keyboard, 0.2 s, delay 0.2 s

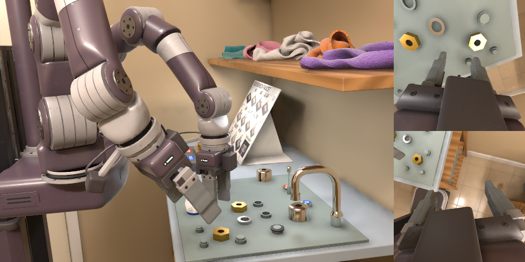R -21 237 577, 47 83 29, 53 -1 -85, 94. L 29 344 839, 0 100 0, -53 0 -85, 49. Base. Camera 423, -1 21 98, 100 6 0

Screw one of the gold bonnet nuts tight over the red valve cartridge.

L> f6 s9
